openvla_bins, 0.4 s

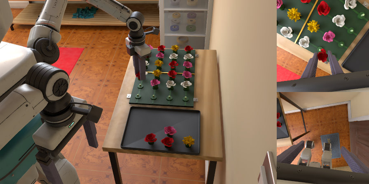R -148 175 713, 7 75 66, -44 62 -65, 128. L 9 -77 1304, 7 76 65, 51 53 -68, 34. Base. Camera 889, -7 -75 -66

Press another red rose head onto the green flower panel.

128 128 128 128 128 128 255 128 140 147 129 128 128 56 128 128 128
